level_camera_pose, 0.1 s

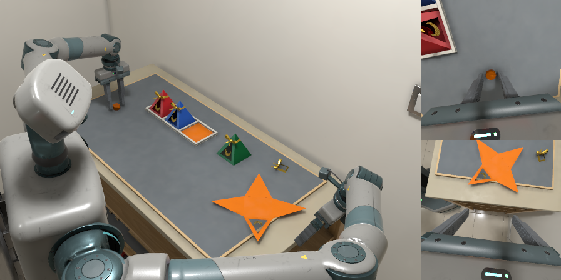R 311 1013 907, -24 93 29, 76 0 64, 128. L -362 1080 1621, -1 100 0, -76 -1 -65, 44. Base. Camera 1115, 1 61 79, 100 -2 0
R578753477476593529576500564128 L410770655499600500424499435044 B500500500

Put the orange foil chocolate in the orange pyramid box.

L410772655499600500424500436044
